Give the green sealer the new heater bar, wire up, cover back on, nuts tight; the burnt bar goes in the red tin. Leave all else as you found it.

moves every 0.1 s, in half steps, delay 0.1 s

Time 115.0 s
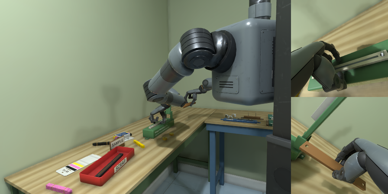C508 R578564595473594521426465558021t516525624i525562625m506562624r486543557e662520496 L513586545500600501597500475017t518475607i526429609m506456573r487460565e510522450

L482434453506506495500i500503500
R495500480 L467444425510510493500t500500501i500503500m500500501e414494435
R479500457500498500500 L458464407514512491500i500502500e408496413
R466504434 L456480397515514489500e413496397
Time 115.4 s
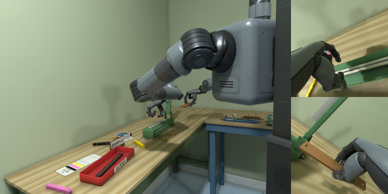C508 R577565593473594521426466558021t516525624i525562625m506562624r486543557e662520495 L508574534504600507595498470015t518476607i526431609m506456575r487460566e496520441

R457508414500496500500 L457484396513514490500e424490388
R450510404500494500500 L458484398513514490500e436480384
R449510402500494500500 L458486398513516490500e445468380
R446510404500494500500 L457486396514516491500e455456377
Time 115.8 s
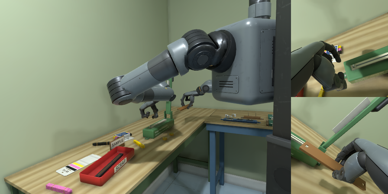C508 R569566578473594520424466556021t516525624i525562625m506563624r486543557e666527490 L501571516512598515592495461015t517476608i526432609m506456575r487460566e478518414

R440510407499494498500 L457486396515514490500e464434378
R430508418499494498500 L463488409513512490500
R420508430496494497500 L470490428509510491500
R413510437496494495500 L482494453505508496500
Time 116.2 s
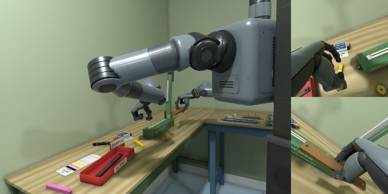C508 R553568557473594519421467552021t516525624i525562625m506562624r486543557e663535485 L492567493522595524586493450015t517476608i526432609m506456575r487460566e470503386

R409510444496494495500 L492498479
R405510454494494492500 L497500495500500500500
R399512470490496485500
R399514493487500477500
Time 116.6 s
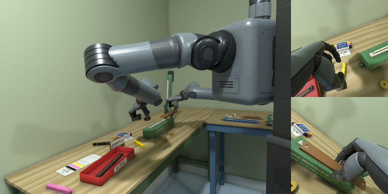C508 R536570547476596514418472550021t516525624i525562625m506563624r486543557e648538485 L490567489524594525585493447015t517476608i526432609m506456575r487460566e470495379

R405516514484502470500
R424518523484504472500t502512497e356406524
R451522519490504478500e384416507
R482518513494502487500
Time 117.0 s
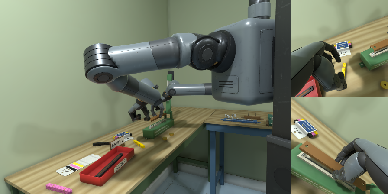C508 R514574548498600503415497553021t516526624i525562625m506563624r486543557e620525491 L490567489524594525585492448015t517476608i526432609m506456575r487460566e470495379

R499508503
hold
hold
hold
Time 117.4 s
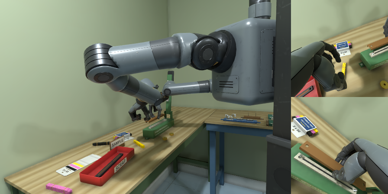C508 R513576550502600501416501554021t516526624i525562625m506562624r486543557e612519490 L490567489524594525585493448015t517476608i526432609m506456575r487460566e470495379

hold
hold
R507498497
hold
R505498496
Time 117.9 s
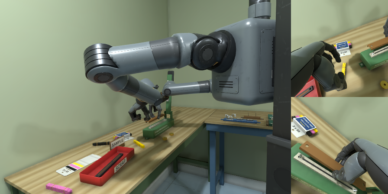C508 R513576550501600501416501554021t516526624i525562625m506562624r486543557e612519490 L490567489524594525585493448015t517476608i526432609m506456575r487460566e470495379

hold
hold
hold
Lt499502503i500496505
Lt499512512i501485514
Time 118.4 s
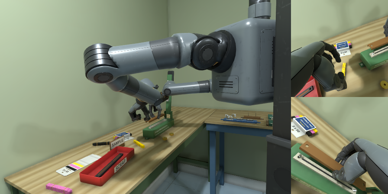C508 R513576550501600501416501554021t516526624i525562625m506562624r486543557e612519490 L490567489524594525585493448015t517476608i526432609m506456575r487460566e470495379

Lt499526515i502471515
Lt500532510i502471509
Lt501524503i502479501
hold
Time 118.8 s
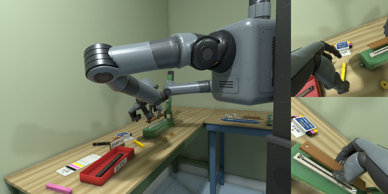C508 R513576550501600501416501554021t516526624i525562625m506562624r486543557e612519490 L490567489524594525585492448053t516499623i528404625m506456575r487460566e470495379

Lt500505499
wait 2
R506500495
R512508492
R519518489
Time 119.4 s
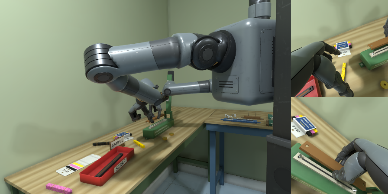C508 R513576550501600501416501554021t516526624i525562625m506562624r486543557e612519490 L490567489524594525585492448070t517513622i529396624m506456575r487460566e470495379

R520524486500498500500
R519524489
R515516490
R509510491
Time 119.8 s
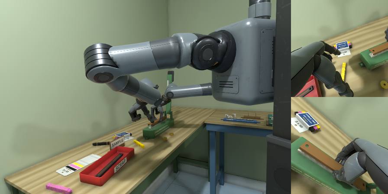C508 R516581549502600501415501553021t516526624i525562625m506562624r486543557e616523490 L490567489524594525585492448070t517513622i529396624m506456575r487460566e470495379

R506508493
R503508496
R503510496498498501500
R502510495
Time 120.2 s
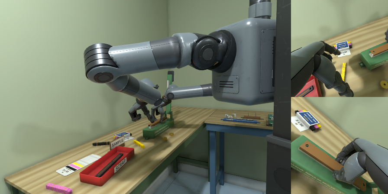C508 R517582548501600501415501553021t516525624i525562624m506562624r486543557e616523490 L490567489524594525585493448070t517513622i529396624m506456575r487460566e470495379

R502510495500500500500
R504508494
R506508493
R506508495 L499502498
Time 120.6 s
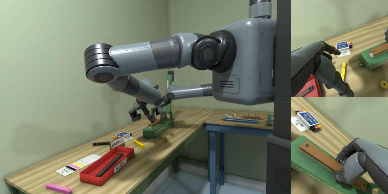C508 R516582548501600501415500553020t516525624i525561624m506562624r486543557e616523490 L490567489524594525585493447070t517513622i529396624m506456575r487460566e470495379

hold
R505508496
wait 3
R504510494
R503508492
hold
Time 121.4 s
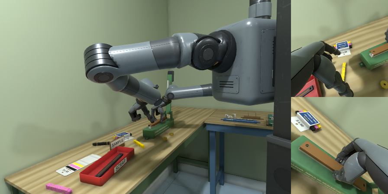C508 R516582548501600501415500553020t516525624i525561624m506562624r486543557e616523490 L490567489524594525585493448070t517513622i529396624m506456575r487460566e470495379

hold
hold
R504502494
R504504494
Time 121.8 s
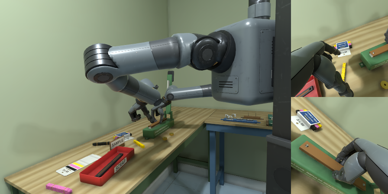C508 R516583548501600501415501553021t516525624i525562624m506562624r486543557e616524489 L490567489524594525585492448070t517513622i529396624m506456575r487460566e470495379

R503506496
R503506496
R504506494
R506508493
